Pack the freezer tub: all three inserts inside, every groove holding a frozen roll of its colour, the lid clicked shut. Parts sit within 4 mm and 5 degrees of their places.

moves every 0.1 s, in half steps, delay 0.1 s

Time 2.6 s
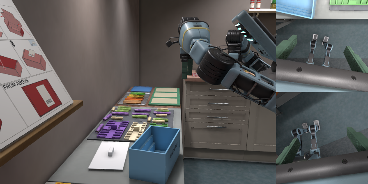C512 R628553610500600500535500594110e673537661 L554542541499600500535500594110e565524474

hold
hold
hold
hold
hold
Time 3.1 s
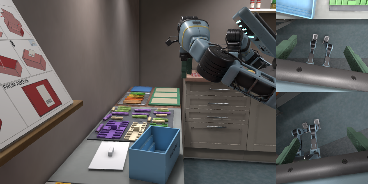C512 R628553610500600500535500594110e674535661 L553542541499600500535500594110e565522474

B505498500
B514493501
B525487501
L494504507499500498500 B535482501
B544479502
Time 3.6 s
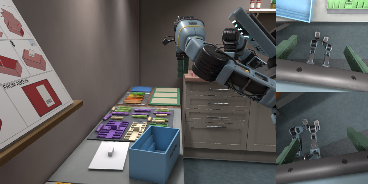C512 R623552616500600500535500594110e669535665 L548541547499600500535500594110e561522478

B550476502
B555473502
B557472502
B558472503
B556472503
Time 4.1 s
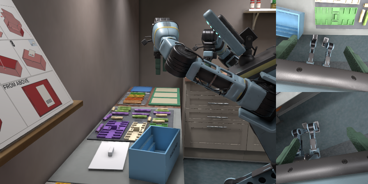C512 R599552639500600500534500594110e647535688 L526542570500600500534500594110e540522500

B552474502
B546477502
B538481502
B529486501
B519491500
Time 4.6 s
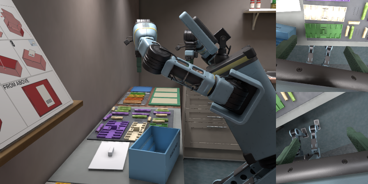C512 R579553660500600499534500594110e625535710 L505542590500600499534500594110e520522521

B509496500
hold
hold
hold
hold
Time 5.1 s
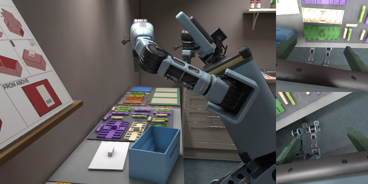C512 R577552662500600500534500594110e621535714 L503542592500600500534500594110e516522525

hold
hold
hold
R492514508500498500460 L500508482e499496477
R483532519500498500460 L501516461e500492449
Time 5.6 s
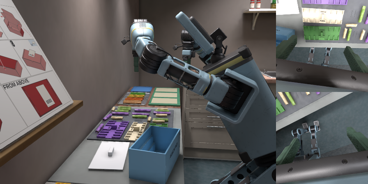C512 R576553662500600500533500594110e621535714 L503542592500600500534500594110e516522525

R470558532500496500460 L500528428e503492410
R457580545500492500460e521532509 L503540400e502508385
R448594554500490500460e521534509 L503550382e502530375
R445598559502490500462e513538507 L502552377e509542375
R443602561502490500500e504540507 L502552377500500500500
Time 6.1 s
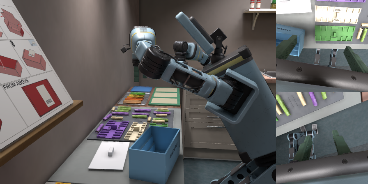C512 R565572674500600499527501596041e625543716 L504552568500600500534500594110e516523500

R443604559502490500500e497538505 L502552377
R445604559501490502500e491534502 L502552375
R445602559500490502500e488530499 L502552375
R446596557500492500500 L501550381
R449588552502492500500 L501544391500500500500
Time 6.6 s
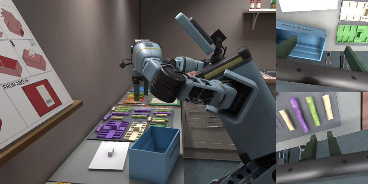C512 R550600690500600499519501598025e623553717 L504567534500600500534500594110e525538468

R462568540501494502500 L501534418
R476542525501496502500 L502520449
R489520512 L501510478
R495506503
L500500500
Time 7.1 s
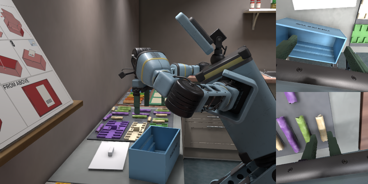C512 R543613697500600500515500599025e618558716 L505574518500600501534500594110e536546453

hold
hold
hold
R500510502500498500504
R500520502
R500536500
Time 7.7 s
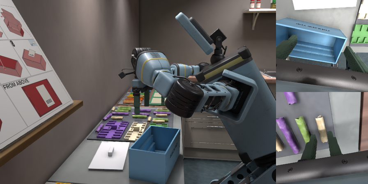C512 R543615698500600500514500599029e618558716 L505574518500600500534500594110e536546453

R500546500
R500540500
R500526500
R500512500
R500504500
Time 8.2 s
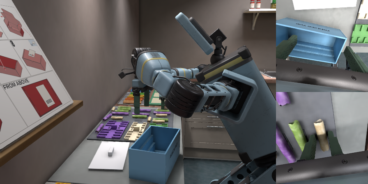C512 R543624698500600500514500599029e618561716 L505574518500600500534500594110e536546453

hold
hold
R500500500500500500491
hold
hold
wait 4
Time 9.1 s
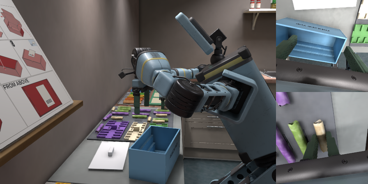C512 R543624698500600500514500599020e618561716 L505574518500600500534500594110e536546453

hold
R500482500
R499464498
R494448490
R487442476
R473460449
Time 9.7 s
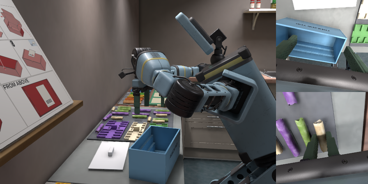C512 R542616696499600500514500599020e618560716 L505573518500600500534500594110e536546453

R459482419
R448496399500502500500
R442500390e410498465
R441502385e406496455
R442500386e406498447
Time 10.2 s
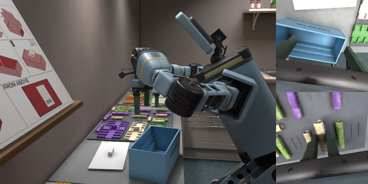C512 R529611672500600501515500599020e600559711 L505573518500600500534500594110e536546453

R442502388500502500500e411502442
R442500388e409502432
R442500386e415502425
R442500388498500501500e421500418
R443500392498502501500
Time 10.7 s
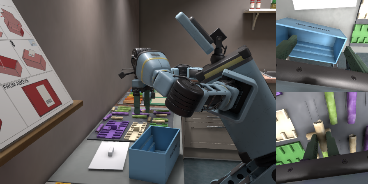C512 R513612640500600501516499599020e574559693 L505573518500600500534500594110e536546453

R451506402
R463512428
R477518456
R488512481
hold
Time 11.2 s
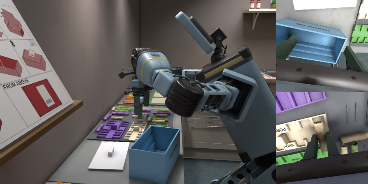C512 R503615620500600500517500599020e560560674 L505574518500600500534500594110e536545453

R500500500
hold
hold
R501508502
R502516500
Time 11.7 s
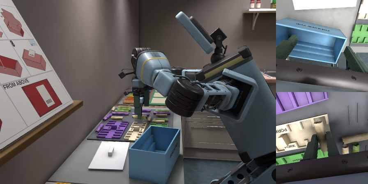C512 R503615620499600500517500599020e560561673 L505574518500600500534500594110e537545453

R502528500
R502536500
R500532502e500510500
R500522500
hold
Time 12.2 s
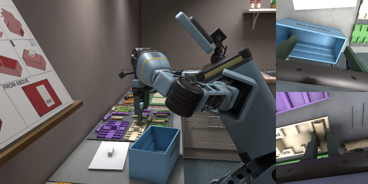C512 R503622621500600500517500599020e560564673 L505574518500600500534500594110e537545453

R500502500
hold
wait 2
R500500500500500500505
hold
hold
